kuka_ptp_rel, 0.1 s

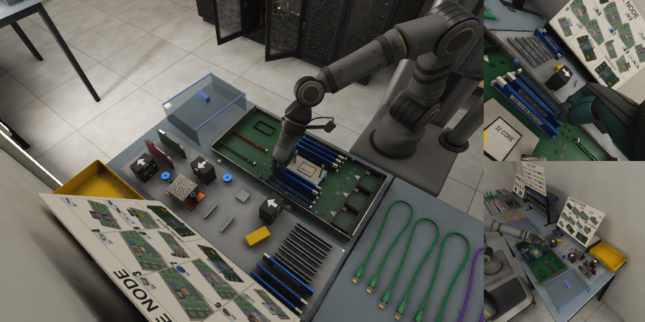R joints 18 6 -19 109 36 40 -59, 452 -197 56, 0 0 -100, 100 0 0, 0, tips 12 36 105, 18 43 106, 4 41 105. Torso joints 367. Base. Camera 824 6 684, -42 -40 -81, -63 78 -5

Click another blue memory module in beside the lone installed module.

; hold
